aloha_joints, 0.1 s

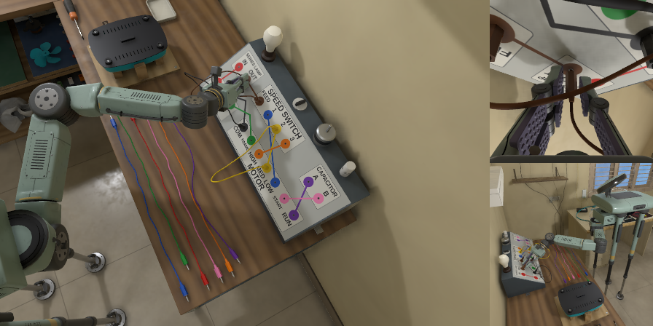R joints -69 100 85 104 -39 -67 78, 897 244 145, 81 42 -41, -58 71 -40, 18. Torso joints 557. Base. Camera 531 -303 1008, 26 31 -91, 88 -46 10
[-1.209, 1.745, 1.476, 1.808, -0.676, -1.161, 1.368, 0.15, 0.557, 0.000, 0.000, 0.000]

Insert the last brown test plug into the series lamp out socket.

[-1.219, 1.757, 1.452, 1.790, -0.764, -1.146, 1.422, 0.23, 0.557, 0.000, 0.000, 0.000]
